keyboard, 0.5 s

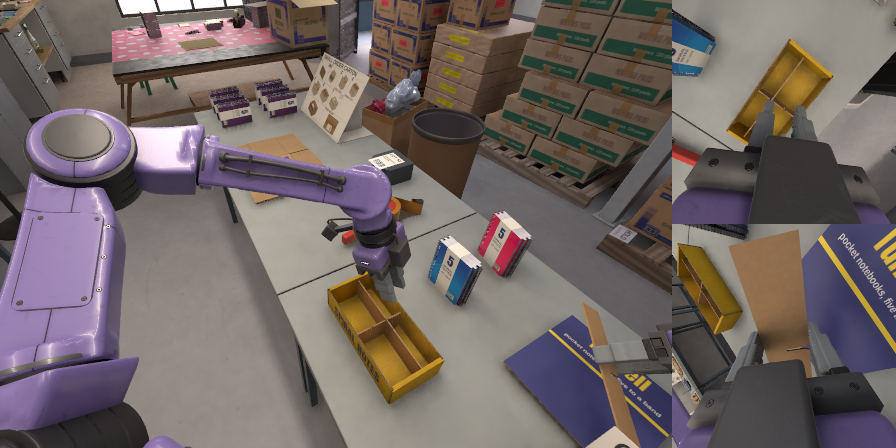R 490 557 249, -55 79 27, 82 57 -2, 59. L 104 481 349, 29 94 -15, -57 5 -82, 26. Base. Head 26 43. Camera 699, 0 68 74, 100 0 0

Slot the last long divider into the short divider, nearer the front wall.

R> a110 r20 w33 k2 e9 j16 x4 L> d91 r8 s43 i16 e46 l14
